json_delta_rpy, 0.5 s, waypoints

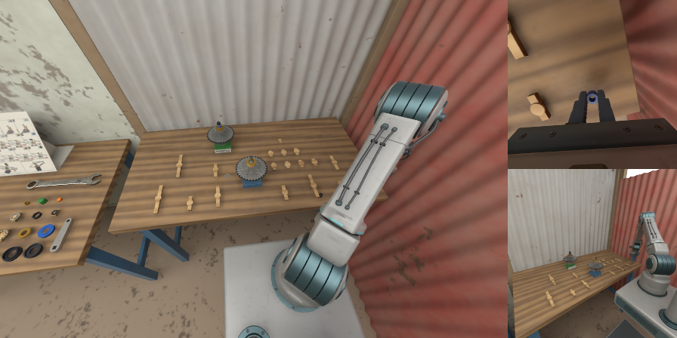R 405 -427 39, 1 0 -100, -22 -97 0, 16. Base. Head -7 52. Camera -2 141 732, 61 -7 -79, -12 -99 0

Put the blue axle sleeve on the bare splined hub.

{"arm": {"position": {"x": 31.4, "y": 183.3, "z": 90.2}, "rotation": {"roll": -0.2, "pitch": 0.0, "yaw": 15.2}, "grip": 0.00}, "base": {"forward": 0.1, "left": 0.0, "turn_left": 0.0}}
